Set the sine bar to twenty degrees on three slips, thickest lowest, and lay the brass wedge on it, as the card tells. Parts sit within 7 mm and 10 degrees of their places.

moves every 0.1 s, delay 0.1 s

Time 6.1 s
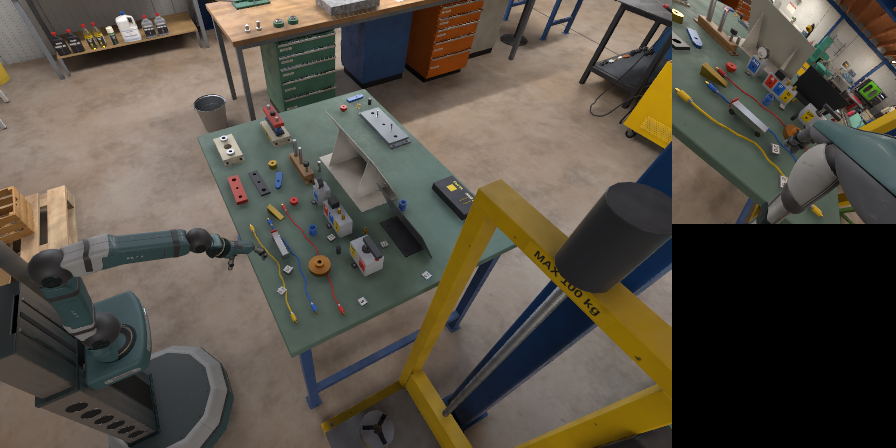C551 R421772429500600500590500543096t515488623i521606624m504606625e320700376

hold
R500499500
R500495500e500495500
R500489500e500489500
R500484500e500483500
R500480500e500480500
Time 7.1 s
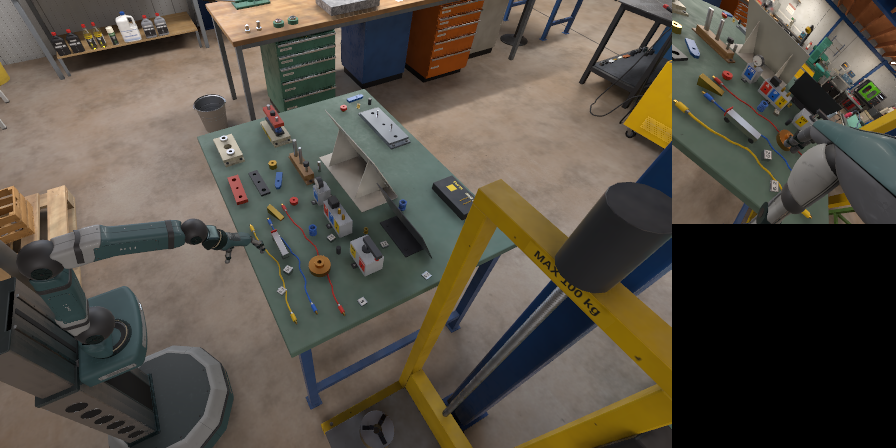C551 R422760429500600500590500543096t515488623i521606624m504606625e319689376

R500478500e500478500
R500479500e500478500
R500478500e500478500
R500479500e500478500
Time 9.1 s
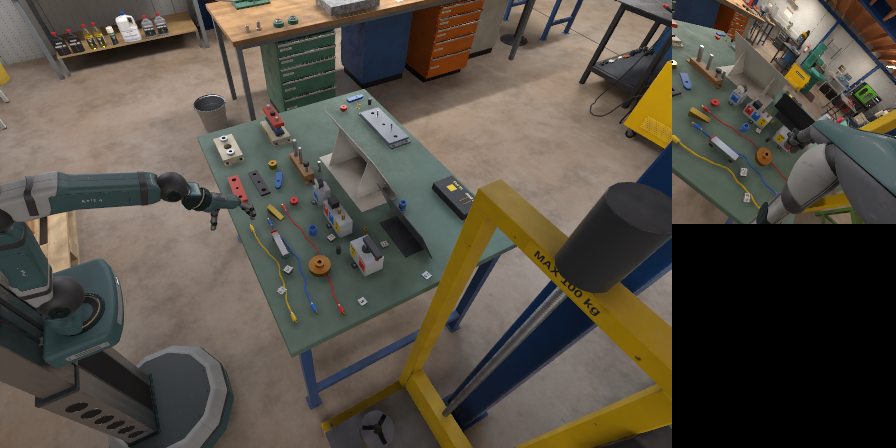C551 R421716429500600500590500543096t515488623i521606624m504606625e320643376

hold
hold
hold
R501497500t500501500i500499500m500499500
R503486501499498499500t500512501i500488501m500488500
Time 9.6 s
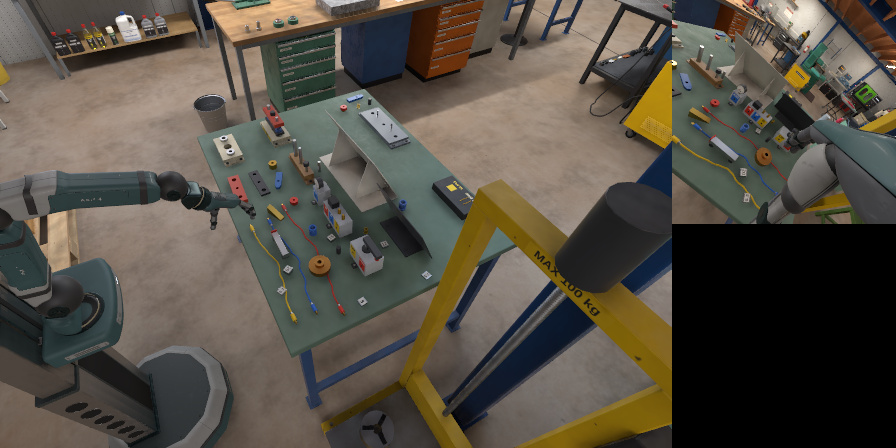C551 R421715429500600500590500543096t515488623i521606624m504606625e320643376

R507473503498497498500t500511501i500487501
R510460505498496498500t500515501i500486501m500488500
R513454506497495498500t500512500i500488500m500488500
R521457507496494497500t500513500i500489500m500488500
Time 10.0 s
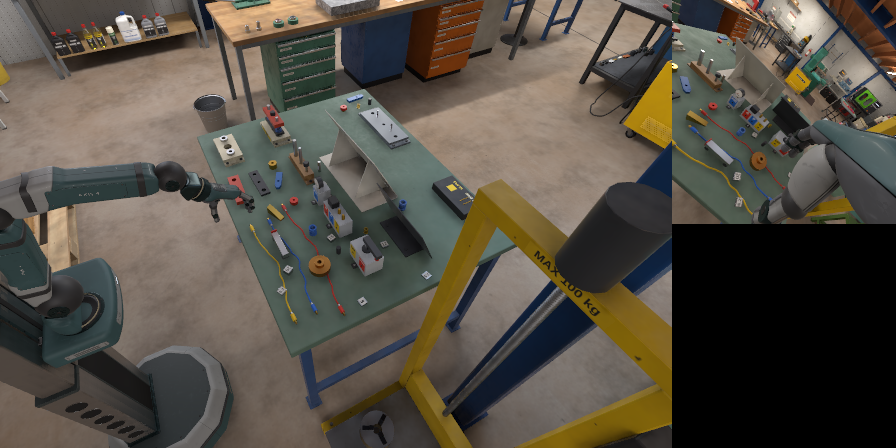C551 R424705430502600498588499547079t515500624i521592626m504595625e320643376

R528470508496494496500t500512500i500490500m500488500
R527501507496495497500t500505500i500495500m500492500
R521531506496495497500t500507500i500496500m500498500
R514548505497494496500t500502500i500496500m500496500
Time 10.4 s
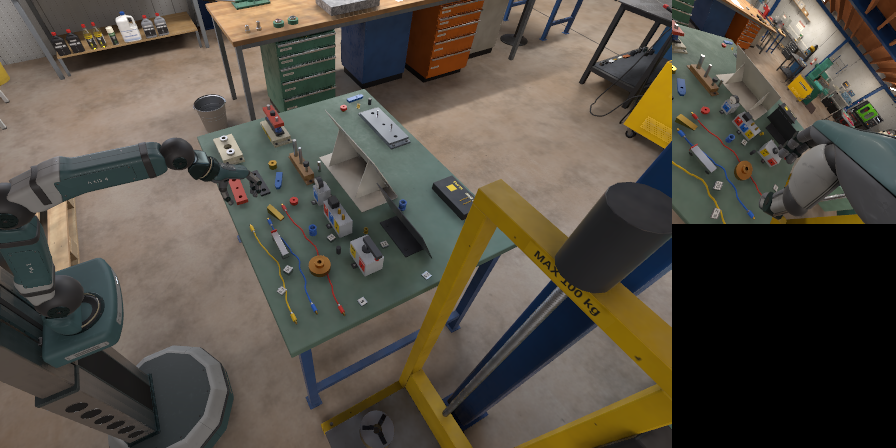C551 R434694433506600493584498554053t515513624i521580626m504581625e328645380

R510552505497494496500t500503500i500496500m500496500
R509553505497494497500t500504499i500496499m500497499
R509553505496494497500t501516497i500489498m500494498
R509553504496494497500t500503500i500497500m500498500
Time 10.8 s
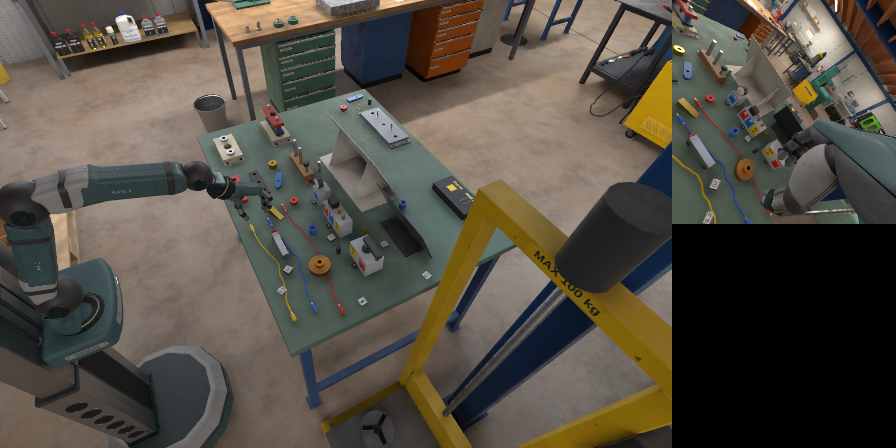C551 R439715435512599488579498561045t515517624i521576625m504577625e335647383

R508553504497494496500t500498501i500502501m500500501
R508553504497494496500i500506501
R508553505497494497500
R508553505496494497500t500498500
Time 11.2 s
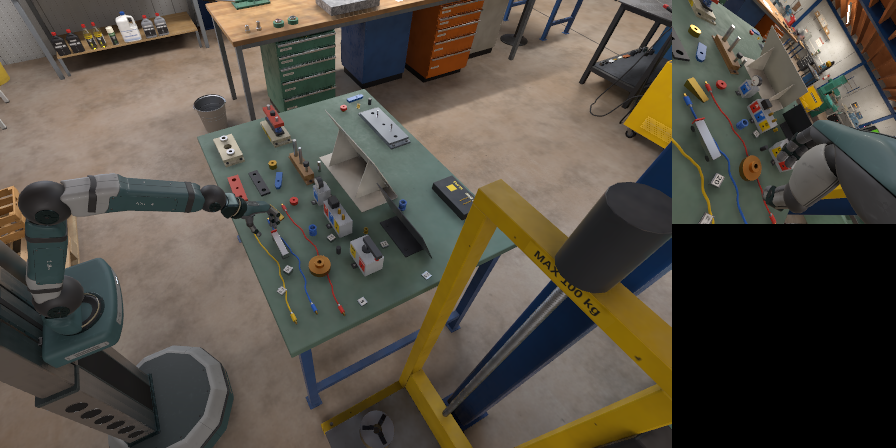C551 R444740437519597484573497569041t515519625i521575626m504576625e346652389

R509553505496494497500
R509553504497494496500
R508553504497495496500
R508553504497495497500
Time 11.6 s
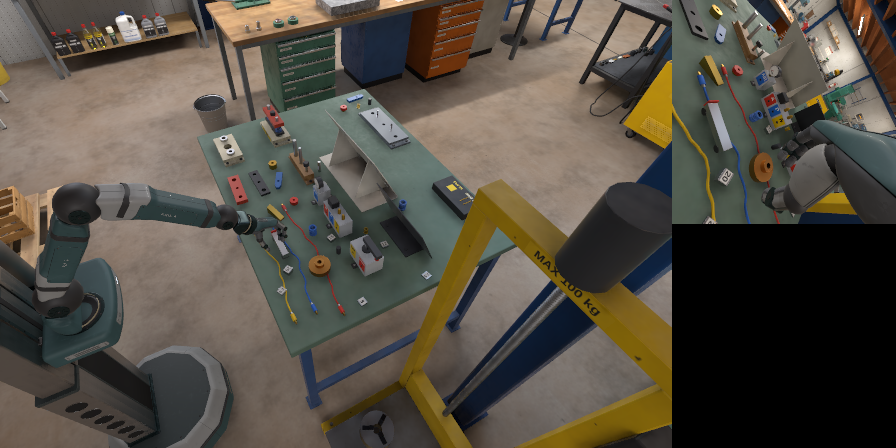C551 R447760439524595481567498574043t515518624i521576625m504576625e354658393

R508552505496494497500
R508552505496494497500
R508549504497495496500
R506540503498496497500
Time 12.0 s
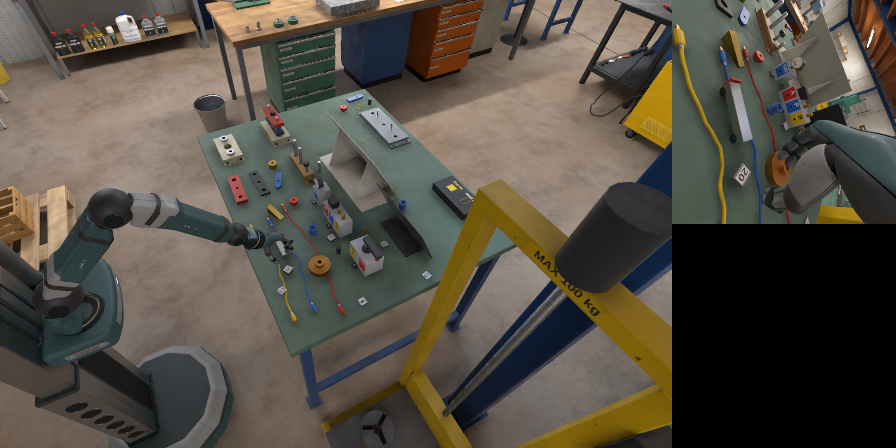C551 R452785441530593478560500580043t515518624i521576625m504576625e368673400

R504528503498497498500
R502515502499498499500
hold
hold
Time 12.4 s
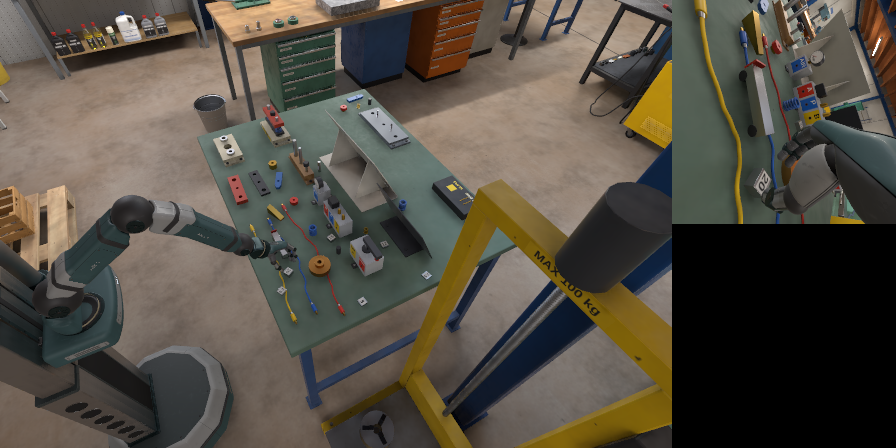C551 R453795441533591477557500582043t515518624i521576625m504576625e372678402

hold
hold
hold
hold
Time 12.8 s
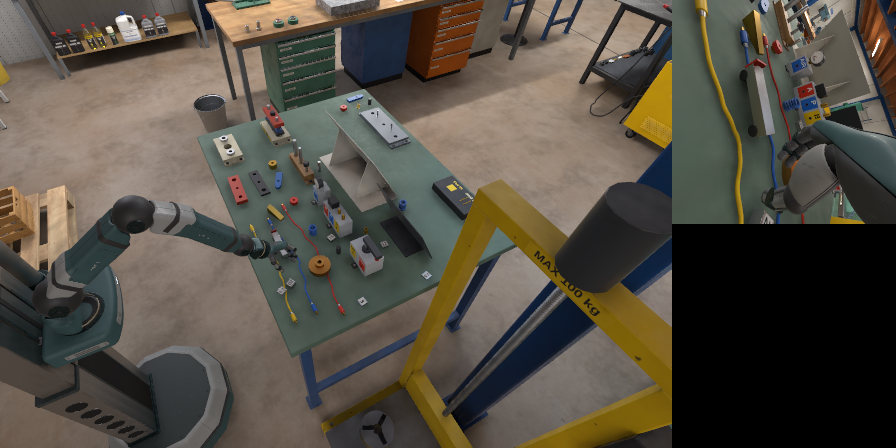C551 R453795441533591477557500582043t515518624i521576625m504576625e372678402

R495495486502504500500
R490491472505509501500
R486487460507514501500
R484485454509516502500
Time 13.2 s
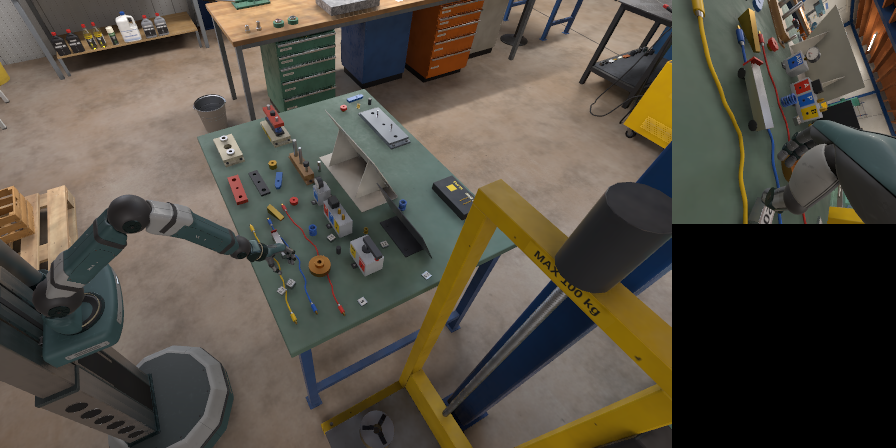C551 R451793436532592478562498578043t515518624i521576625m504576625e370675400

R484485450509517502500
R485485449508517501500
R486486448508517501500
R487487448508518501500
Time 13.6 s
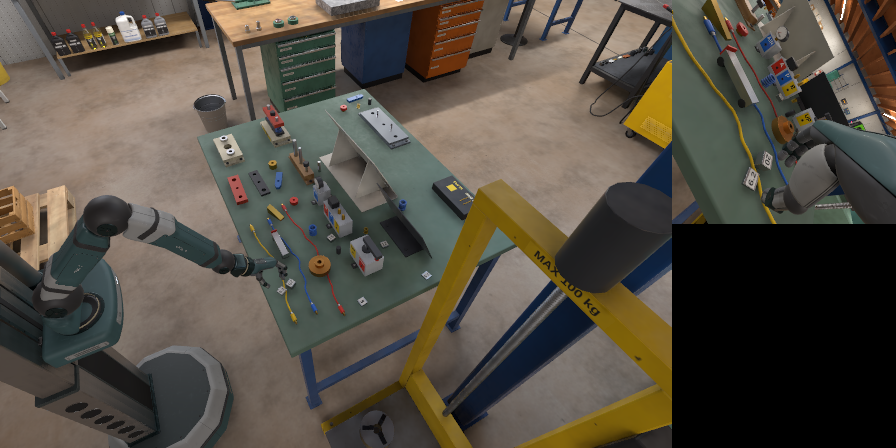C551 R443786414525596484581489558043t515518624i521576625m504576625e363663387

R488488447508518501500
R489489447507518501500
R490490447507518501500
R491491446506518501500
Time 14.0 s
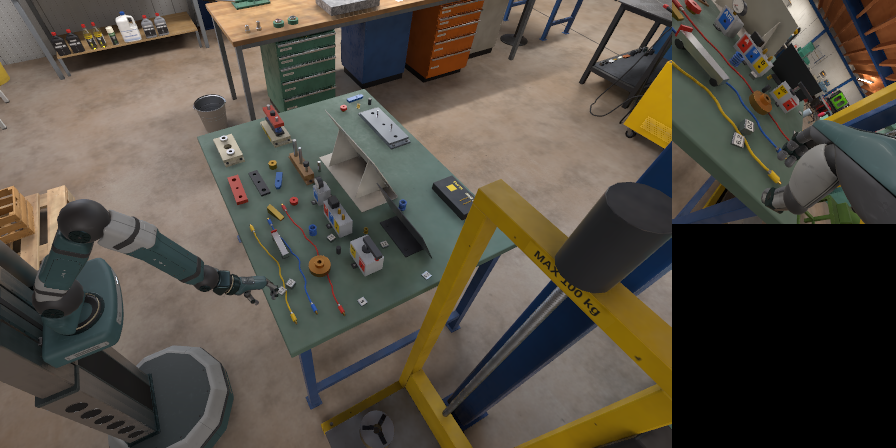C551 R439782396521597489592485537043t515518624i521576625m504576625e359658380

R492491445506518501500
R492492444506519501500
R493493444506519501500
R494493443505518501500
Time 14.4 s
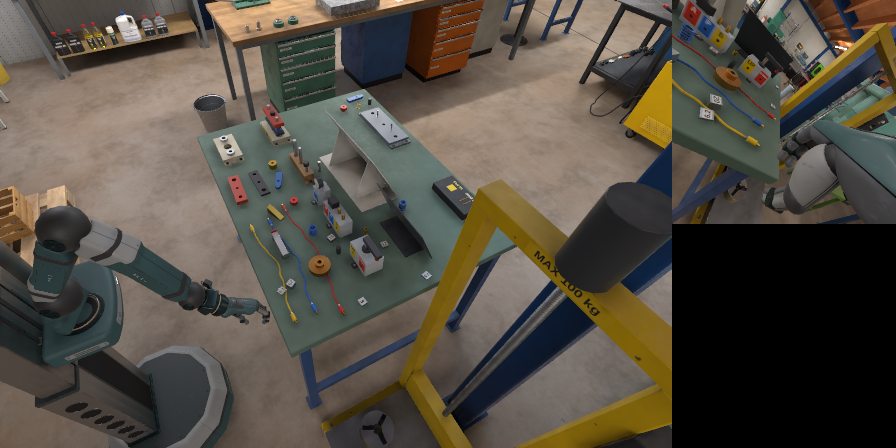C551 R434778372517598494598484506043t515518624i521576625m504576625e353654369

R494494442505518501500
R492495441505519501500
R488495441505519500500
R484495442504519500500
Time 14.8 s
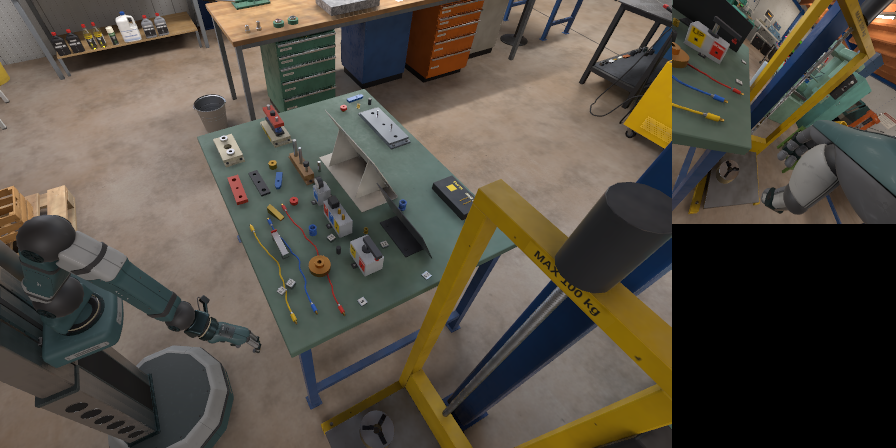C551 R431776349514599498596485478043t515518624i521576625m504576625e349652362

R480495444504518500500
R478495445505519500500
R475495446505519500500
R472496448505519500500
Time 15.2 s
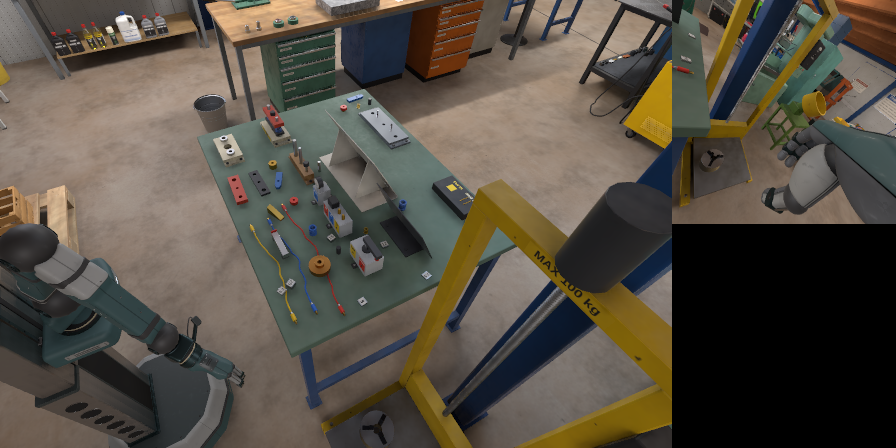C551 R424774330515599501588487455043t515518624i521576625m504576625e346651357

R468497451504518499500
R464499455504518499500
R462501458505519499500
R461503461505519498500
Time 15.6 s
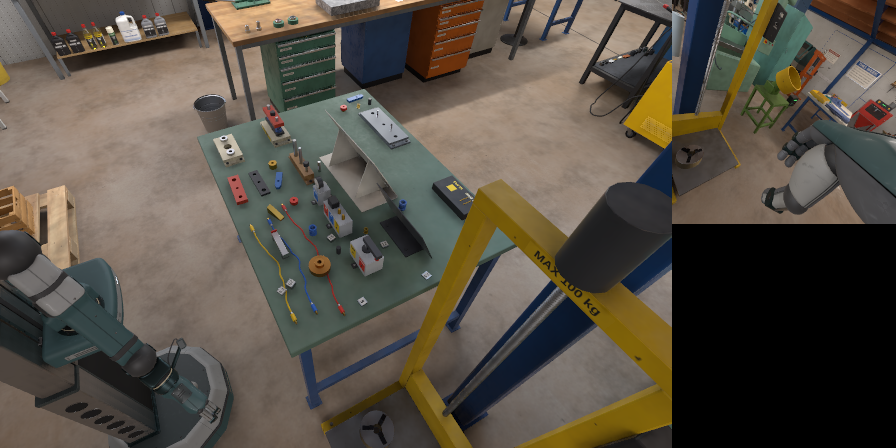C551 R410773309517598505570491430043t515518624i521576625m504576625e338650350

R460506463504519498500
R459509465504519498500
R458512468504519497500
R457514470504518497500
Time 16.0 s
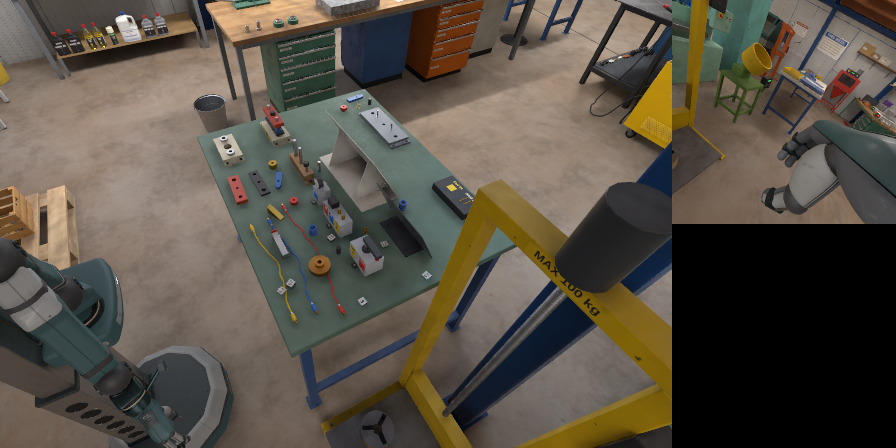C551 R396775297522597506551494414043t515518624i521576625m504576625e335650347

R457516472503518497500
R456518475503518497500
R456520477503519496500
R457521480503518496500
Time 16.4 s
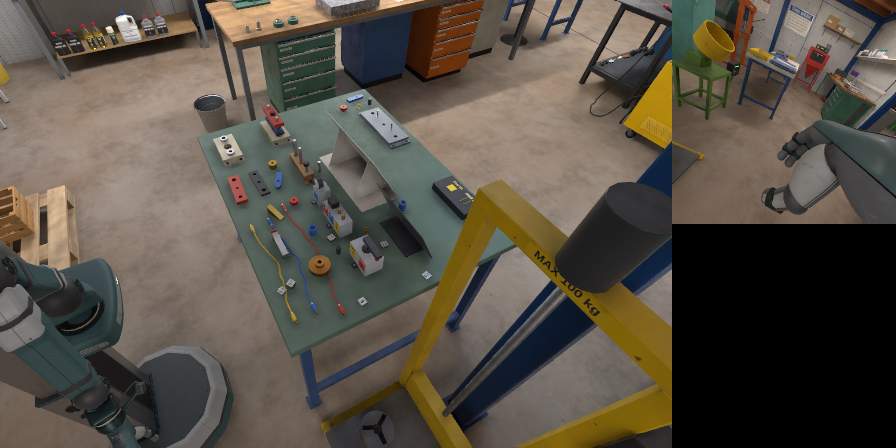C551 R380781286529596505527497404043t515518624i521576625m504576625e333652339

R465519484502514497500
R474514489501510498500
R485508494501506499500
hold
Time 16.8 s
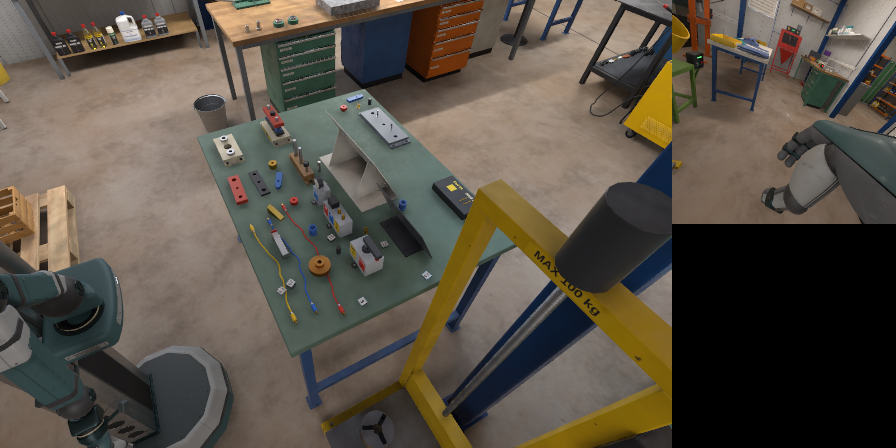C551 R366788279534594502506500400043t515518624i521576625m504576625e331656330

hold
R499500499
hold
hold
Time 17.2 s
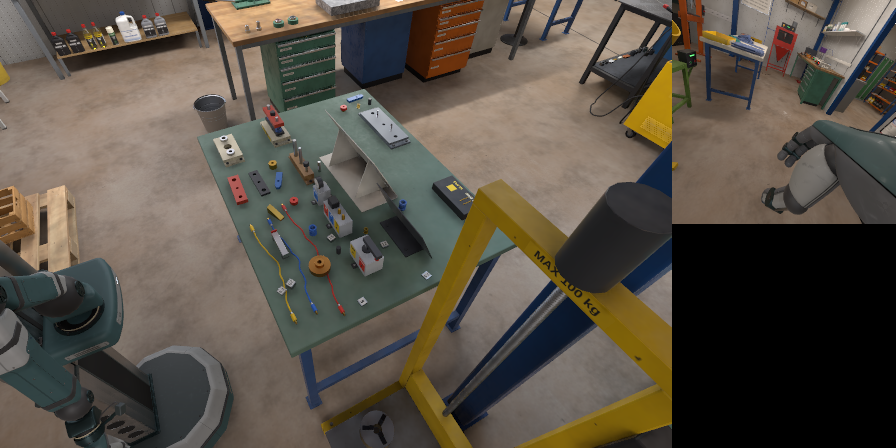C551 R364789278534594501503500400043t515518624i521576625m504576625e331656329

B501500502
B505500509
B510500520
R501500501 B516500531
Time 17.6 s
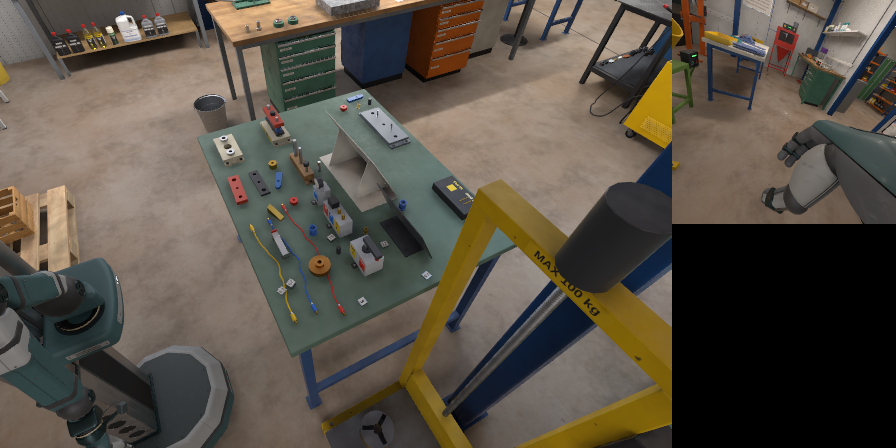C551 R368789281534594502506500400043t515518624i521576625m504576625e333656331

B521501541
B527501550
R501500501 B531502558
B535502564
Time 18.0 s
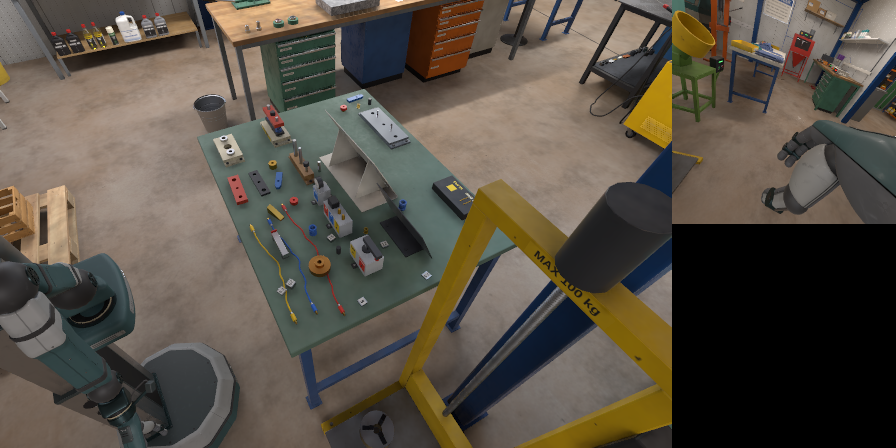C551 R385789294534594506517500402043t515518624i521576625m504576625e343656338

B538502571
B540503575
B542503581
B544503582
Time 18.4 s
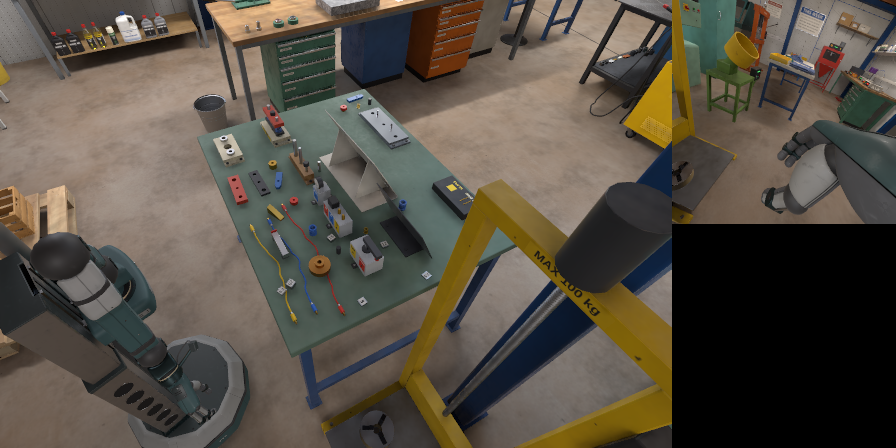C551 R415789328531594514541500409043t515518624i521576625m504576625e365656362

B545504582
B544504583
B543504580
B542503576
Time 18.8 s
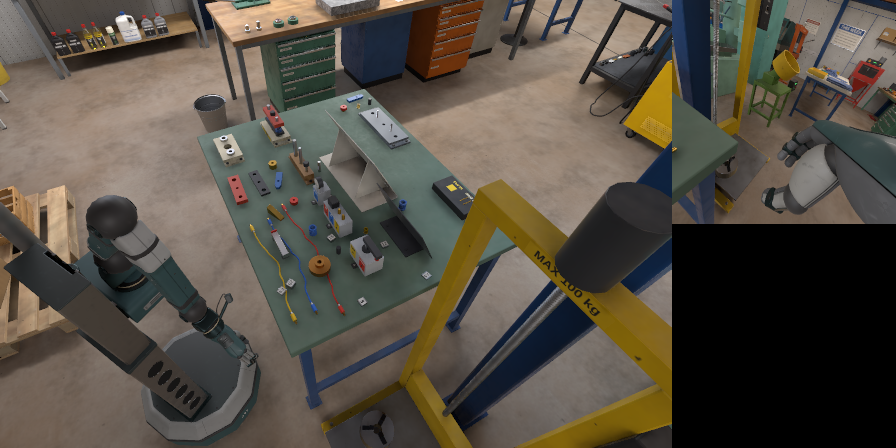C551 R434789362527594521559500419043t515518624i521576625m504576625e376656382

B540503573
B536503568
B533503562
B529502552
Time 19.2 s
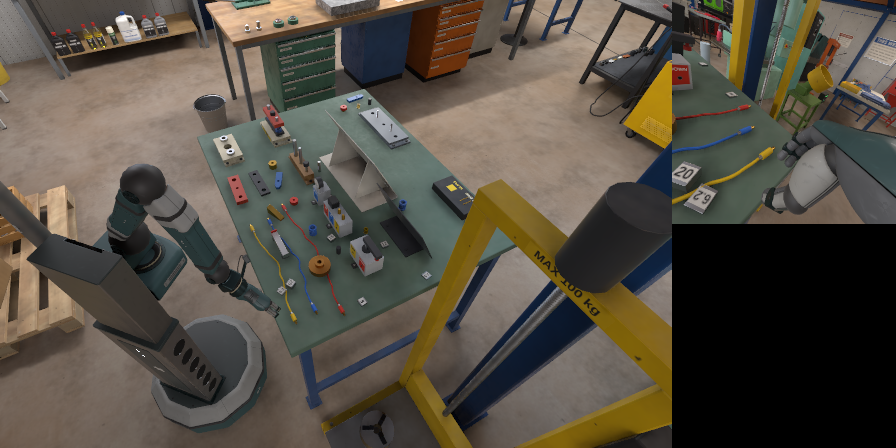C551 R446789404522594526576500435043t515518624i521576625m504576625e386656413

B524502543
B518501534
B513501526
R500500499 B508501516
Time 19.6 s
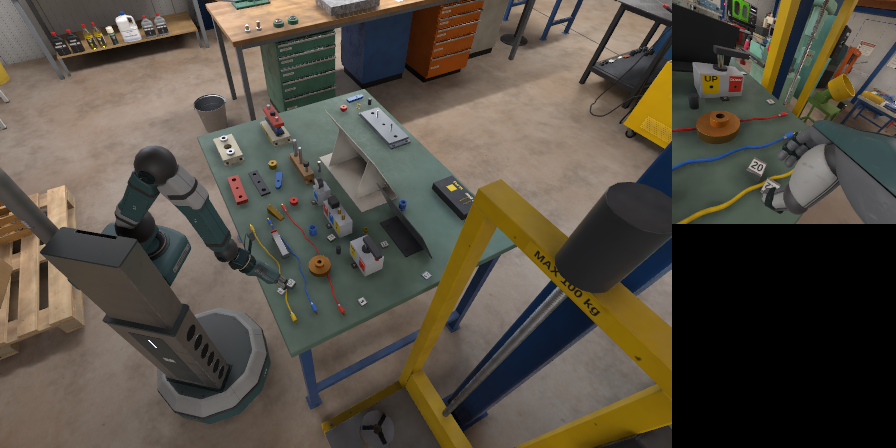C551 R448789422519594528582500443043t515518624i521576625m504576625e387656424

R500500499
hold
hold
hold
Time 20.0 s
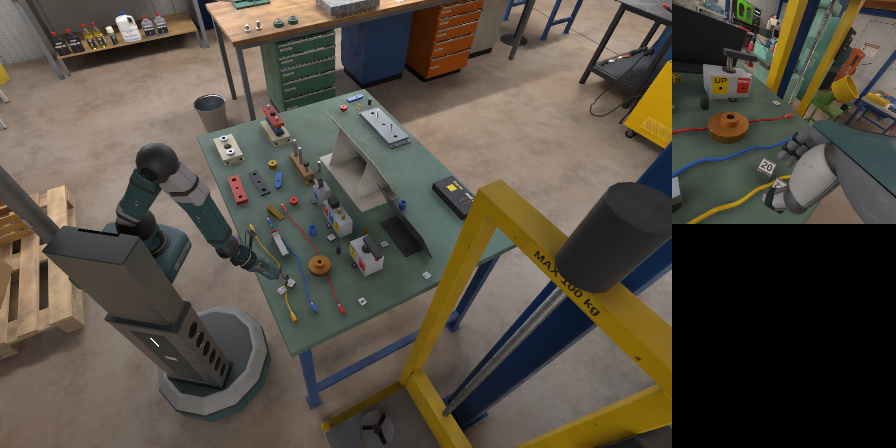C551 R448789425519594529583500444043t515518624i521576625m504576625e387656427

hold
hold
hold
R507507497
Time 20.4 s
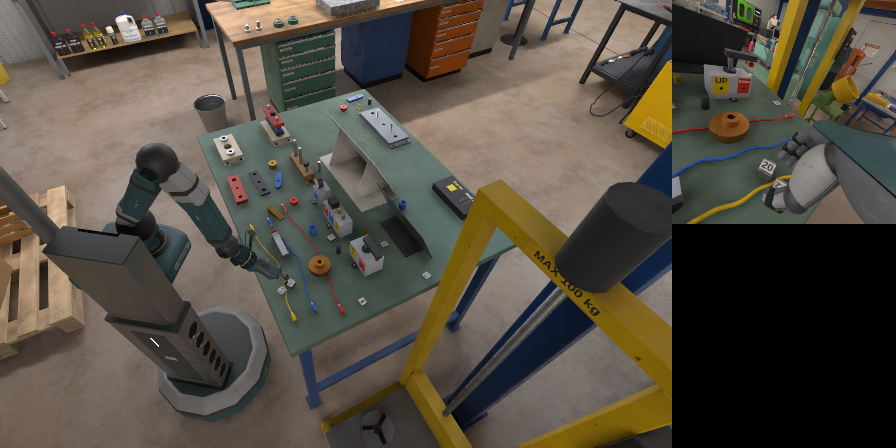C551 R448789425519594529583500445043t515518624i521576625m504576625e387656427

R515514494499500501500
R518516492498499501500
R514513493
R507507496
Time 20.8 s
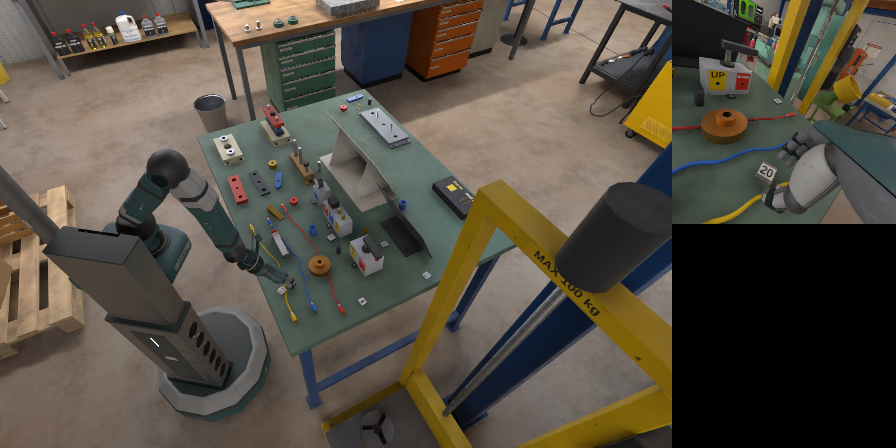C551 R453794423517595527584500445043t515518624i521576625m504576625e393660426

R502502498500500500500
hold
hold
hold
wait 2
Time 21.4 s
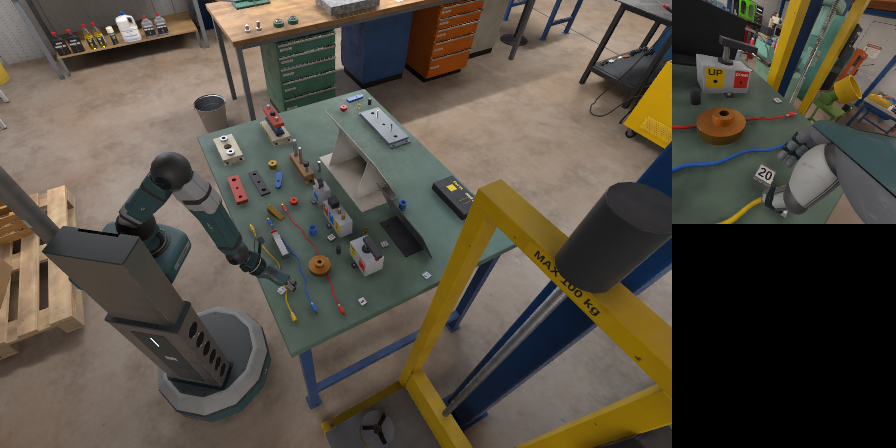C551 R455795422517595527584500445043t515518624i521576625m504576625e395662425

R503506501
R506511502500499500500
R508514505500498500500
R507513508500498500500
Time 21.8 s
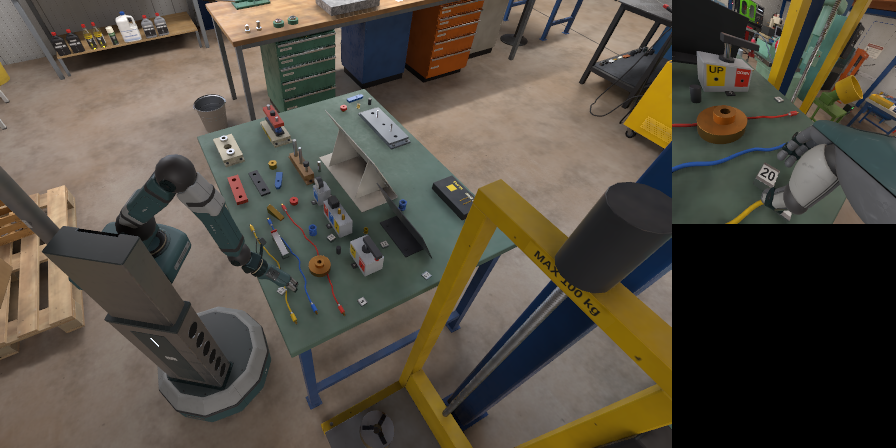C551 R457799423517595527584500446043t515518624i521576625m504576625e399665425

R504511506500498500500
R501508503
R500505501
hold
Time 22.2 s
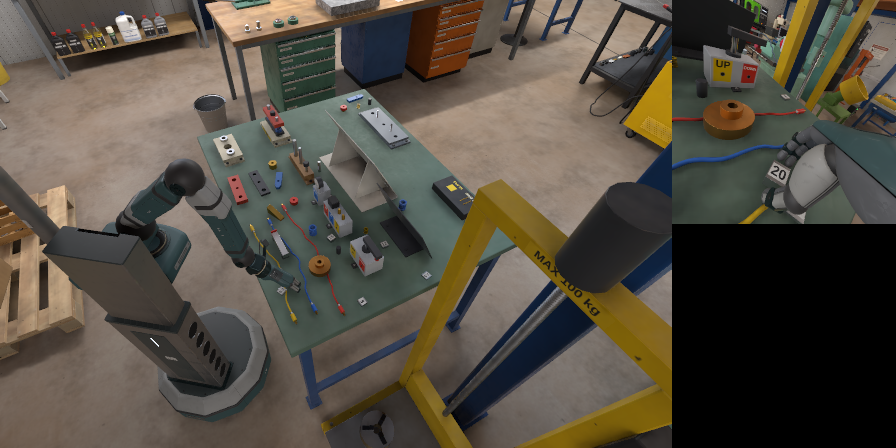C551 R458802425516595527585500448043t515518624i521576625m504576625e401668426

hold
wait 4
Rt500505500i500495500m500495500
hold
Rt500505500i500495500m500495500
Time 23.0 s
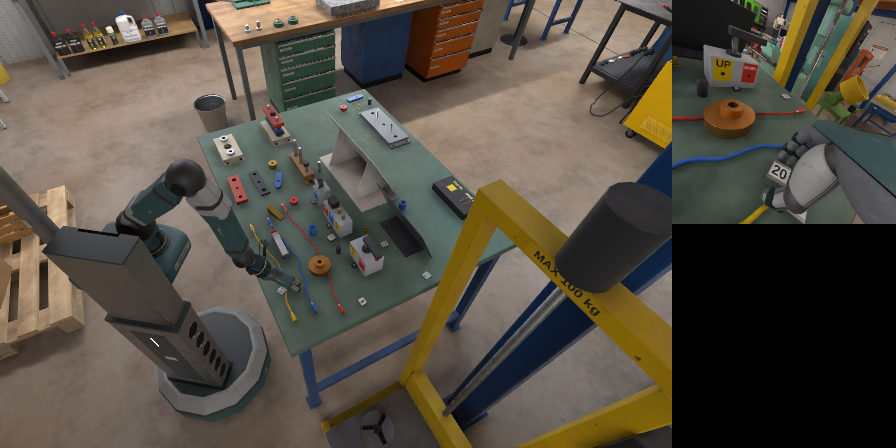C551 R458803425517595527585500448037t515521624i521572625m504573626e402668426

Rt500505500i500495500m500494500
Rt500504500i500495500m500495500
Rt500504500i500495500m500494500
Rt500504500i500494500m500494500
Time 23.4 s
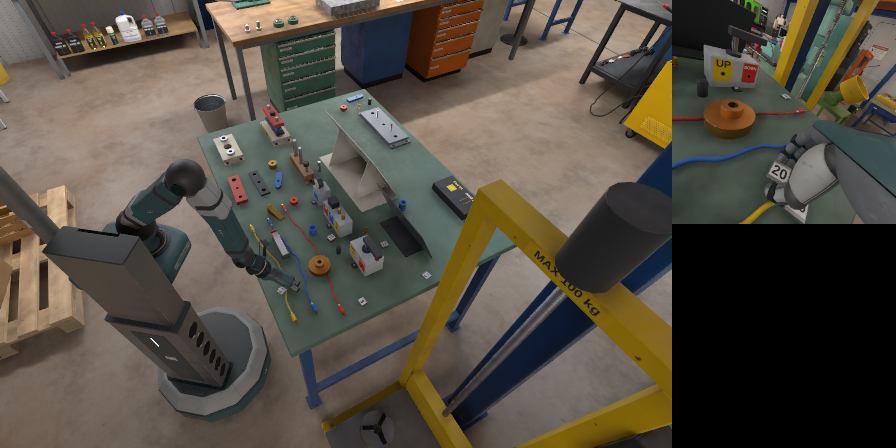C551 R458803425517595527585500448027t515525625i521567626m504567626e402668426

Rt499500500i500499500m500497500
Rt500507498i500496499m500498499
Rt501515496i500492497m500497498
Rt502521493i499488496m500495497
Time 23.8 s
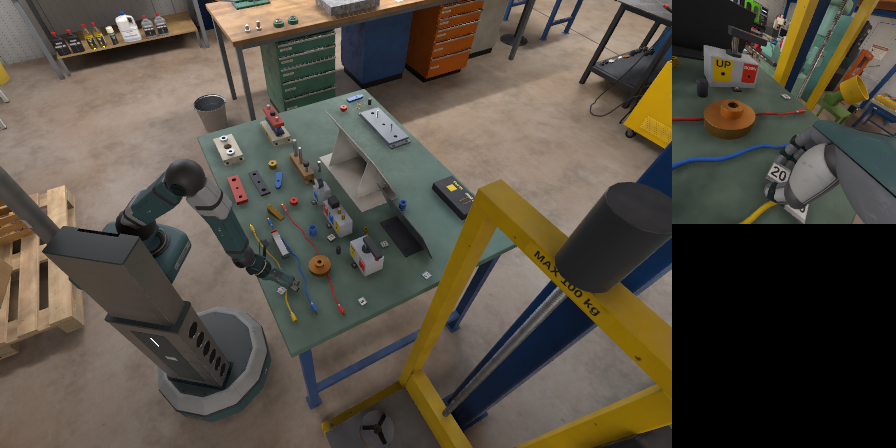C551 R458803425517595527585500448025t515526624i521565626m504565626e402668426

Rt502520494m500494497
R500494500i499488496m500493497
R500484500i500487496
R500473500
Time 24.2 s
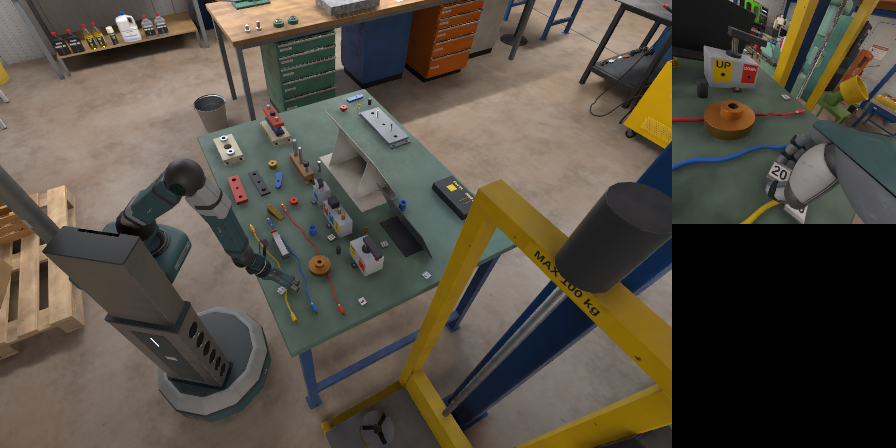C551 R458801425517595527585500448023t515527624i521565625m504565625e401668426

R500464500
R499460500
R500459501
R500464501
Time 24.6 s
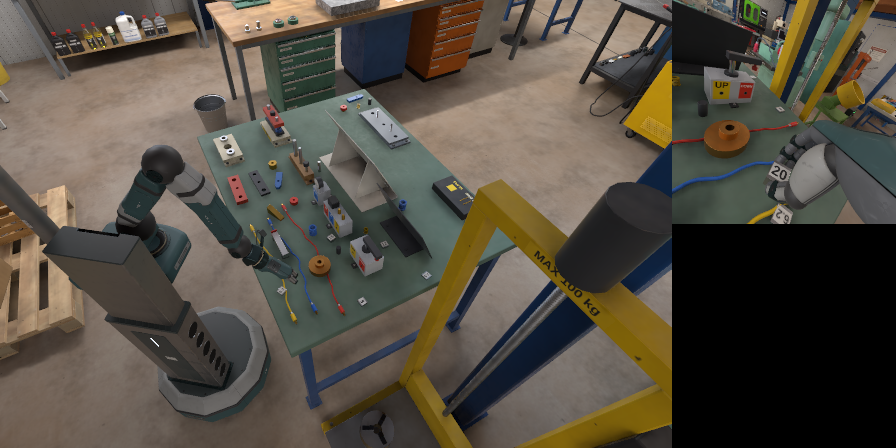C551 R458784425517595527585500448023t515527624i521565625m504565625e386655428

R500473500
R500484500
R500492500
hold
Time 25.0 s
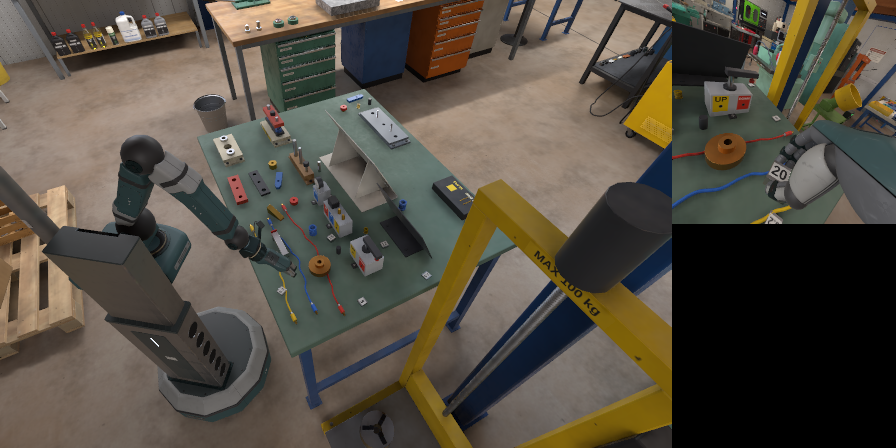C551 R457776425517595527585500448023t515527624i521565625m504565625e379651429

hold
hold
B501500501
B506500507
B513500515
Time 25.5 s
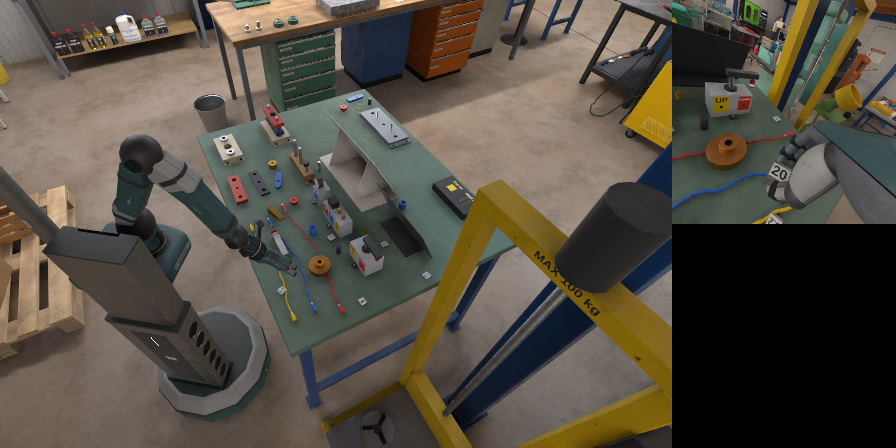C551 R457776426516595527586500448023t515527624i521565625m504565625e379651430

B521500521
R500500502 B527500525
B534500531
R500500501 B540501539
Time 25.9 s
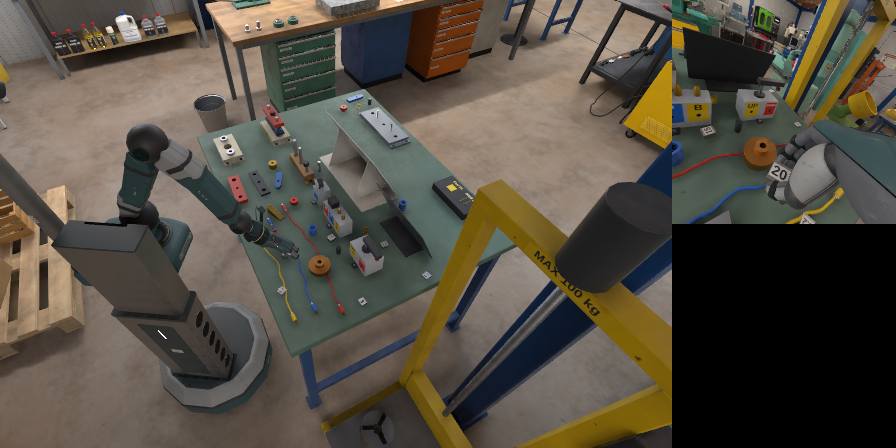C551 R458776446514595529590500456023t515527624i521565625m504565625e379651441

B546501547
B551501554
B556502560
B560502569
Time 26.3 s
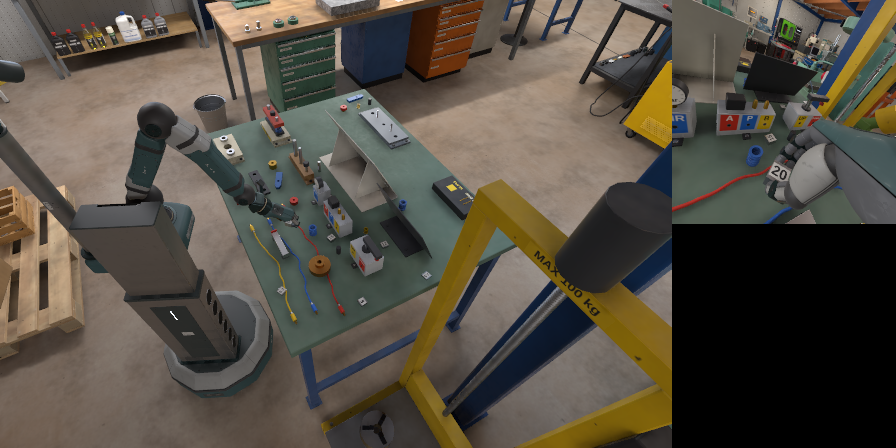C551 R452776491508595531596500473023t515527624i521565625m504565625e376651473

R499499502 B563503574
B566503578
B569504582
B571505585
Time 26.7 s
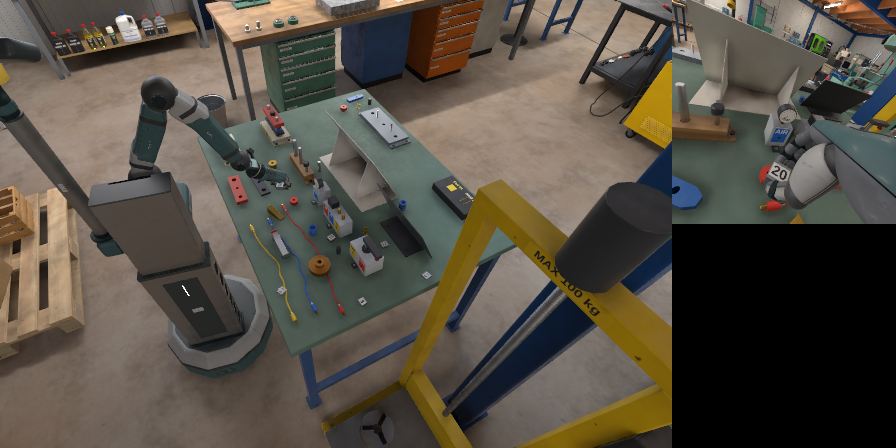C551 R438776536502595532600500493023t515527624i521565625m504565625e368651499

B572505588
B571505586
B571505585
B570505584
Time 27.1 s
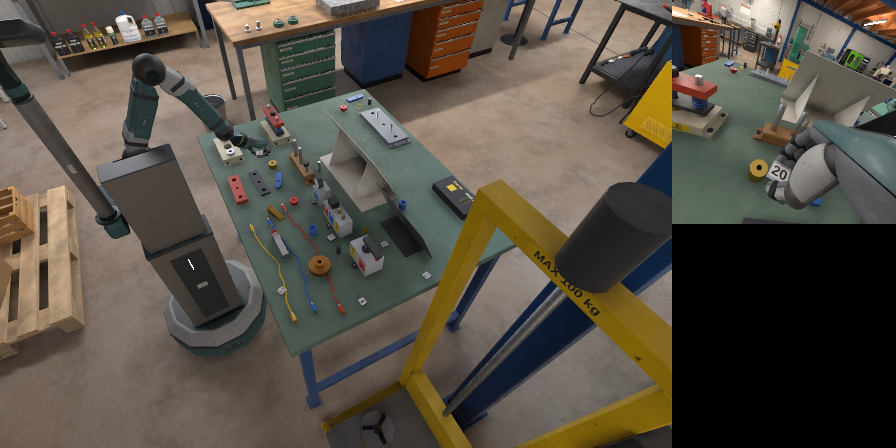C551 R408776587494595532598500518023t515527624i521565625m504565625e349651534

B568505581
B564505578
B561505574
B557504568
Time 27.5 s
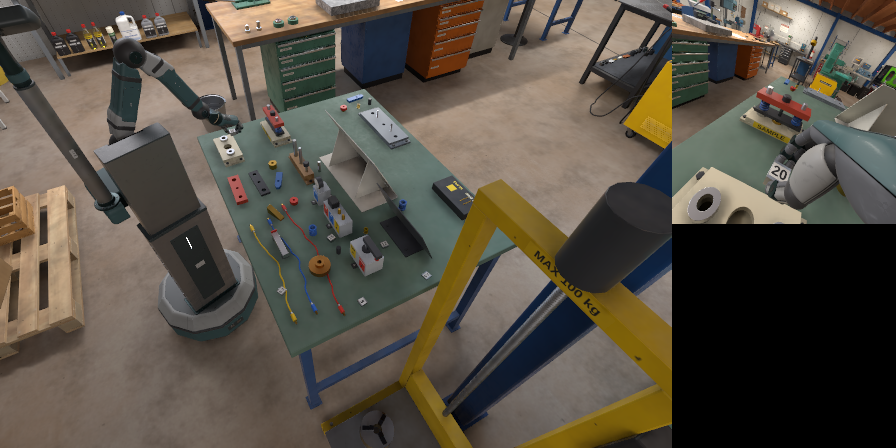C551 R368776627487595529591500541023t515527624i521565625m504565625e323651562

B553504561
B548503556
B542503549
R501500499 B535502541
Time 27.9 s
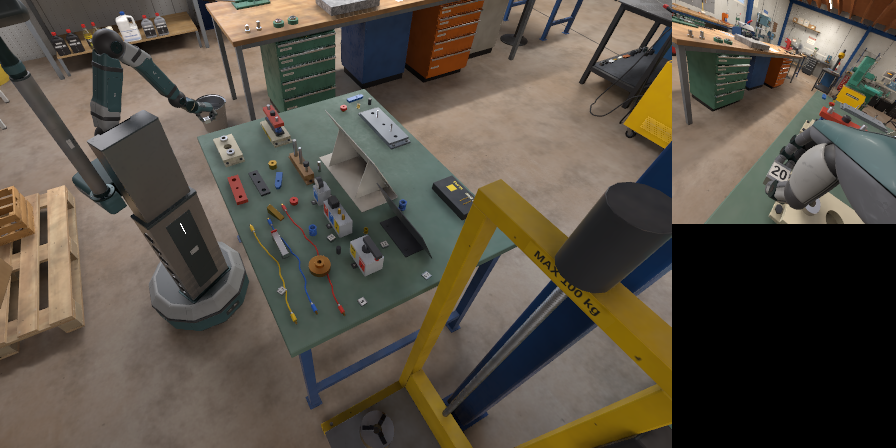C551 R328776653481595526582500558023t515527624i521565625m504565625e294651582

B529502532
B522501523
B515501515
R501499499 B508501508
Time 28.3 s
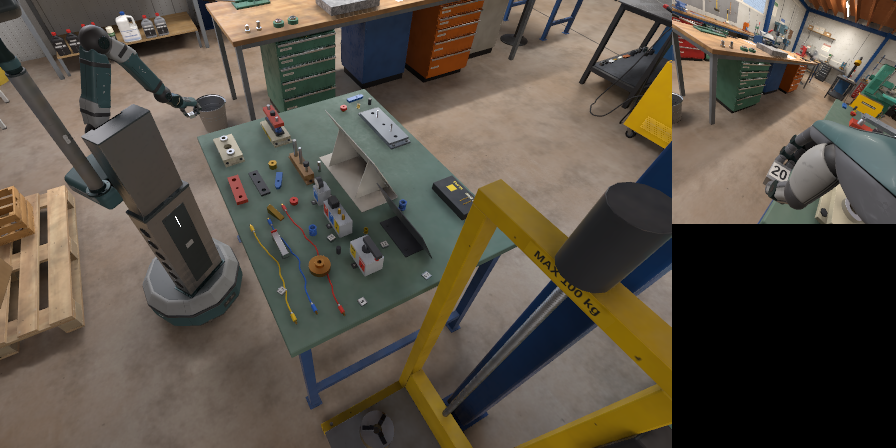C551 R312777661480595525577500564023t515527624i521565625m504565625e283651587

B506501500
B513501488
B526500473
R498500502 B541499454
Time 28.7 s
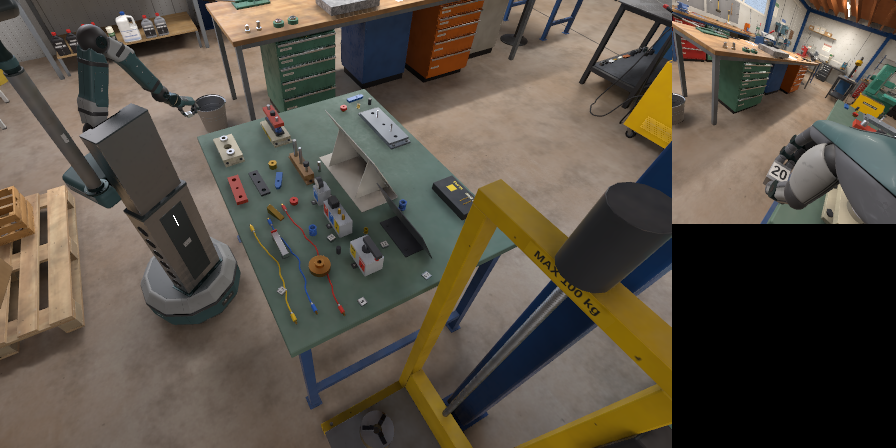C551 R309776662480595525578500562023t515527624i521565625m504565625e277651590

B552498438
R500500500 B559496430
B563495425
B563495427
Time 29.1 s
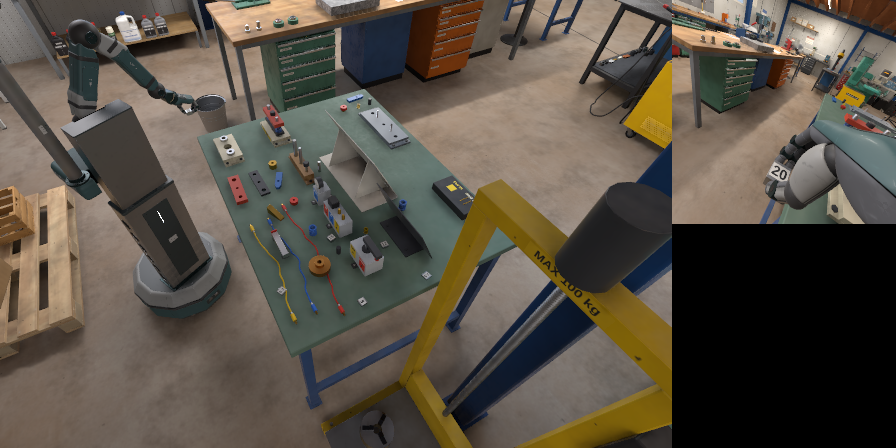C551 R308776668485595528588500548023t515527624i521565625m504565625e265651602

B559495433
B552496442
B542497454
B528498469
